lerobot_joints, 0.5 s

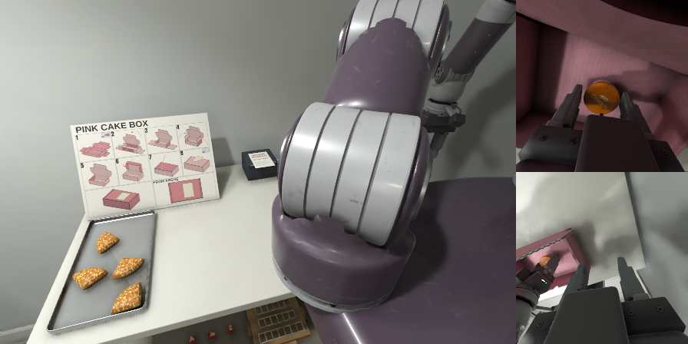R joints 21 20 37 91 0 31 -10, 414 -324 1067, 0 1 -100, -19 -98 0, 50. L joints -44 58 32 64 -11 22 60, 404 -116 896, 10 1 -100, 11 -99 0, 62. Torso joints 877. Base. Camera -102 312 1418, 82 -22 -53, -26 -97 -1
{"right_j1.pos": 20.8, "right_j2.pos": 20.4, "right_j3.pos": 37.1, "right_j4.pos": 91.3, "right_j5.pos": 0.4, "right_j6.pos": 31.3, "right_j7.pos": -10.0, "right_grip.pos": 53, "left_j1.pos": -43.7, "left_j2.pos": 58.4, "left_j3.pos": 32.0, "left_j4.pos": 63.7, "left_j5.pos": -11.3, "left_j6.pos": 22.4, "left_j7.pos": 60.4, "left_grip.pos": 66, "t1.pos": 877.1, "forward.pos": 0.0, "left.pos": 0.0, "turn_left.pos": 0.0}

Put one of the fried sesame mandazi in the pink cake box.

{"right_j1.pos": 20.7, "right_j2.pos": 20.5, "right_j3.pos": 37.1, "right_j4.pos": 91.2, "right_j5.pos": 0.3, "right_j6.pos": 31.4, "right_j7.pos": -9.8, "right_grip.pos": 53, "left_j1.pos": -40.6, "left_j2.pos": 40.1, "left_j3.pos": 34.0, "left_j4.pos": 77.2, "left_j5.pos": -9.8, "left_j6.pos": 24.8, "left_j7.pos": 56.7, "left_grip.pos": 66, "t1.pos": 876.9, "forward.pos": 0.0, "left.pos": 0.0, "turn_left.pos": 0.0}
